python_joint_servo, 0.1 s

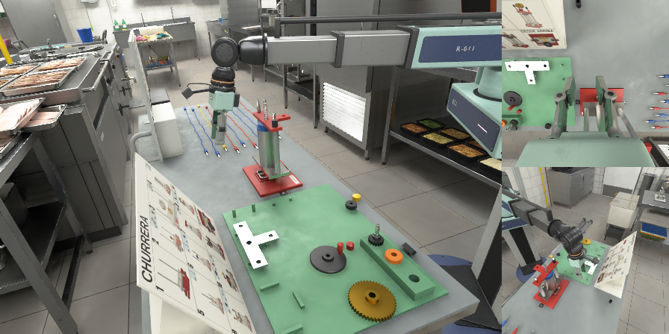R joints -14 94 152 152 5 -81 -19, 836 208 227, 20 13 -97, 54 -84 0, 36. Torso joints 703. Base. Camera 543 965 568, 23 -84 -49, -97 -21 -9
arm.servo_j([-0.237, 1.643, 0.152, 0.152, 0.080, -1.417, -0.335])
arm.gripper.move(0.036)
torso.move(0.703)
base.move(0.000, 0.000, 0.000)

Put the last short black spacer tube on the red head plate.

arm.servo_j([-0.255, 1.592, 0.182, 0.182, 0.110, -1.372, -0.437])
